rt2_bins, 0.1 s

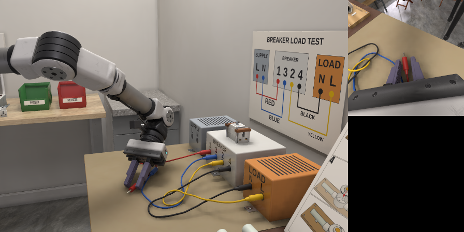R 616 -331 16, -69 -38 -61, -48 88 0, 24. Camera 213 -1001 401, 61 75 -25, 78 -63 -1

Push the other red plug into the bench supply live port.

0 128 128 128 128 128 128 253
